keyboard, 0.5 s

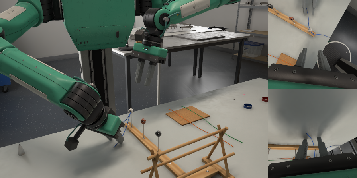R -68 393 608, 30 82 49, -85 0 53, 28. L 23 263 752, -24 95 -17, -74 -7 67, 31. Camera 414, -1 36 93, 100 3 0

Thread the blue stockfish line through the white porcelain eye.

R> a10 r70 s15 z2
